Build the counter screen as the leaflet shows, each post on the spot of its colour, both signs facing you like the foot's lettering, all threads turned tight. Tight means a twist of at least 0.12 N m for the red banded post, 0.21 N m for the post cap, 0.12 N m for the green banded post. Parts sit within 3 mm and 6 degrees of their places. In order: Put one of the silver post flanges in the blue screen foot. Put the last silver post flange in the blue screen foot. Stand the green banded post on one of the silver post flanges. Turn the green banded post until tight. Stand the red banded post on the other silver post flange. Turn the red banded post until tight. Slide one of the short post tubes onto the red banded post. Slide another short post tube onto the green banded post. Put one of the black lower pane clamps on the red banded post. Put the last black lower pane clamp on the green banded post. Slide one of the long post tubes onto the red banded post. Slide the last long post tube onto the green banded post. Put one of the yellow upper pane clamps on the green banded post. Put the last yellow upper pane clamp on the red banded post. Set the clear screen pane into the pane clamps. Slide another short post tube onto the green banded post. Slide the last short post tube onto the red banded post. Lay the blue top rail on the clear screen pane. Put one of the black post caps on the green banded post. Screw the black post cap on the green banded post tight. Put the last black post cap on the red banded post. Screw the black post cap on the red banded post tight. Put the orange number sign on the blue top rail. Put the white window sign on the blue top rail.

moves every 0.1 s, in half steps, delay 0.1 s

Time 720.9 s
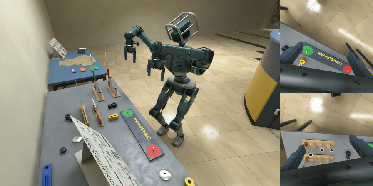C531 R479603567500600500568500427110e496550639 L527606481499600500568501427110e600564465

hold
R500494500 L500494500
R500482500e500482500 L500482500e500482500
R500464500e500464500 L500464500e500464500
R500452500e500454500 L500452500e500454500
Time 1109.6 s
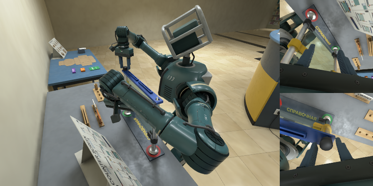C531 R477583467500600500414500551042e497555535 L485596370512591541404500528056e537571307

R500500500500502500496
hold
R500500500500500500496
hold
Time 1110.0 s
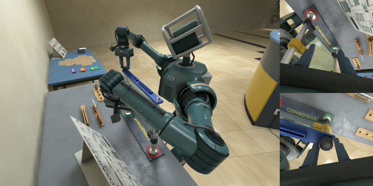C531 R477583467500600500415500552034e497555535 L485596370512591541404500528056e537571307

R500500500500500500496
hold
R500500500500500500496
hold
R500500500500500500496
R500500500500508500500
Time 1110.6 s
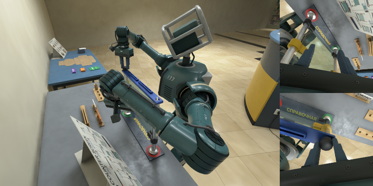C531 R477583467500600500414500552031e497555535 L485596370512591541404500528056e537571307

R500500500500546500500
R501500497502586499500e516480501
R501500497502606499500
R501500497503610501500e517474499
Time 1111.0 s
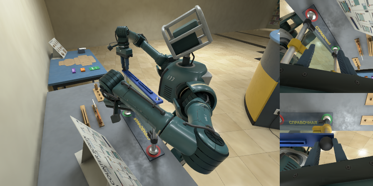C531 R477583467500600500443500582031e499553536 L485596370512591541404500528056e536571307

R498500496503610501500
R498500496502610499500e518472496
R498500496502612499500
R498500496502612499500e521472493
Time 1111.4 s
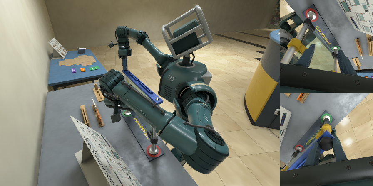C531 R477583467500600499521501598031e502548536 L485596370512591541404500528056e537571307

R497500497504610498500
R497500497504612498500e520472491
R497500497504612498500
R497500497504610500500e521470488
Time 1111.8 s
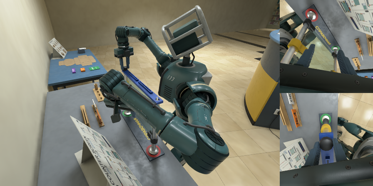C531 R477583466500600499586500551031e507542535 L485596370512591541404500528056e537571307

R497498497502610499500
R497498497502610499500e525470488
R497498497502612499500e517478490
R495498498502612499500
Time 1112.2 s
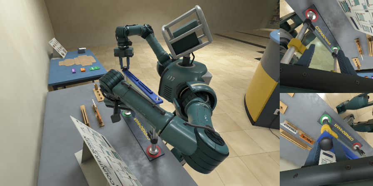C531 R476583467500600500596500473031e512537533 L485596370512591541404500528056e536571307

R496498500502612499500e504498498
R497498499502610499500e496504502
R498498501502610499500
R498498501502612499500e501500502
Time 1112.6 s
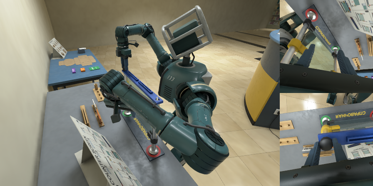C531 R476583467500600500546500411031e513535532 L485596370512591541404500527056e537571307

R498498501503612501500e495506504
R498498501503610501500
R500498500502610499500e502498499
R501498502504612498500e496504502
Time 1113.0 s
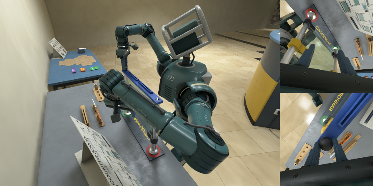C531 R476583467500600499466500406031e513535533 L485596370512591541404500528056e536571307

R501498502504612498500
R502498499504612498500e501498497
R502498499504612498500
R502498499502602499500
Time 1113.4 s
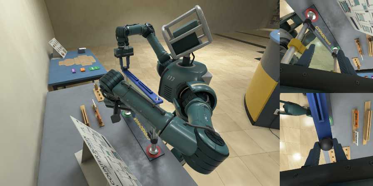C531 R476583467500600500408500461031e514535533 L485596370512591541404500527056e536571307

R502498499502564499500
R502498499502526499515
hold
hold
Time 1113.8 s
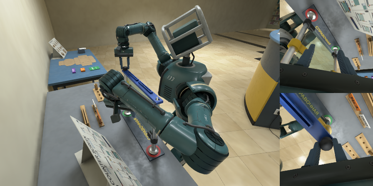C531 R477583467500600500400499500035e516533532 L485596370512591541404500528056e536571307

hold
R500502500500492500500
R500502500500454500500
R498500501500412500500
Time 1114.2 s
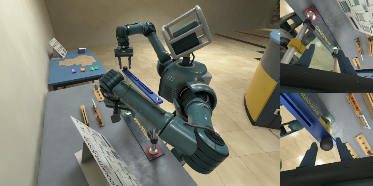C531 R477583467500600500400500493046e516533532 L485596370512591541404500528056e536571307

R496500502497392499500e475526512
R496500502497390499500
R498500501498390501500
R498502501498390501500e476526506
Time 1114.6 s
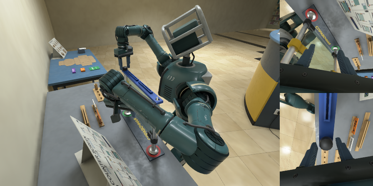C531 R476583467500600500434500425046e510538534 L485596370512591541404500528056e536571307

R497502499498390501500
R499500498498388501500
R499500498500388500500e480524500
R499500498498390501500
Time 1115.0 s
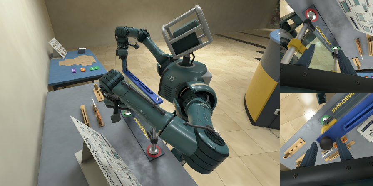C531 R476583467500600500510500400046e505544535 L485596370512591541404500528056e537571307

R499500498498390501500
R500500500498390501500e480522500
R500502500500390500500
R502500499500388500500e483518497
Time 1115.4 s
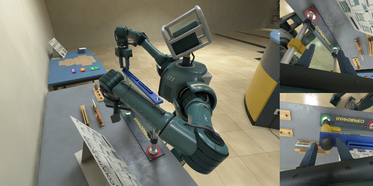C531 R476583467500600500579500438046e501549535 L485596370512591541404500528056e536571307

R501500497497388499500e495506498
R501500497497388499500e497502499
R502500499498390501500e500500500
R502500499498390501500e497502499
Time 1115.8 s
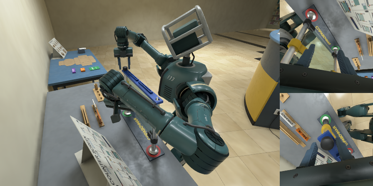C531 R476583466500600500599500516046e499552535 L485596370512591541404500528056e536571307

R502500499498390501500e503498501
R503500501498388501500e498504501
R503500501498388501500e503498501
R501500502498388501500e498502501
